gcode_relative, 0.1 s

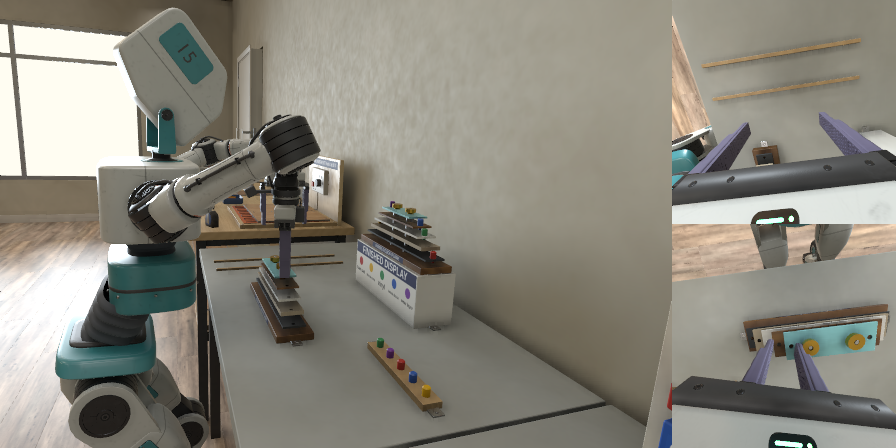R 338 -148 141, 1 0 -100, 35 94 0, 39. L 470 268 179, 0 0 -100, 100 -9 0, 128. Base. Camera -3 -1174 477, 41 89 -20, 91 -41 4

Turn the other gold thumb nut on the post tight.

T1 G91 G1 X-6.7 Y4.0 Z-0.1 A0.0 B0.0 C0.0 S39.9
